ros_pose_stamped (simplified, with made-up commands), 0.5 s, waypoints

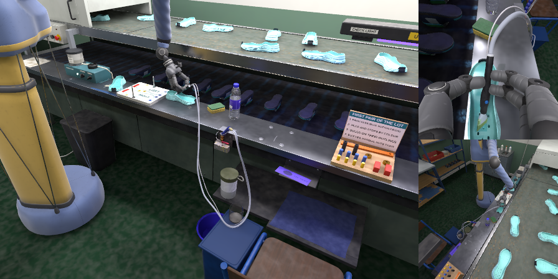R 242 -887 840, -31 -55 -78, -85 52 -2, 6, tips 0 -17 158, 15 13 159, -15 12 159. Base. Camera -1419 -1101 1562, 83 3 -55, 4 -100 1
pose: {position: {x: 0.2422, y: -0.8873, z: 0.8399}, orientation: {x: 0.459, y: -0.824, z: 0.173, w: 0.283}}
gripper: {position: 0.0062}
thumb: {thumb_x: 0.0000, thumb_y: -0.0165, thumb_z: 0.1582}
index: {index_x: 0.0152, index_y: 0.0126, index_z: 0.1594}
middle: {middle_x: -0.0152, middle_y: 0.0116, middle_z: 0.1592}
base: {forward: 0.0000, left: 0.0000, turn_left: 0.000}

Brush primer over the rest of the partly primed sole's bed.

pose: {position: {x: 0.2046, y: -0.9571, z: 0.8346}, orientation: {x: 0.460, y: -0.823, z: 0.174, w: 0.285}}
gripper: {position: 0.0000}
thumb: {thumb_x: 0.0000, thumb_y: 0.0000, thumb_z: 0.1480}
index: {index_x: 0.0152, index_y: -0.0035, index_z: 0.1490}
middle: {middle_x: -0.0152, middle_y: -0.0018, middle_z: 0.1527}
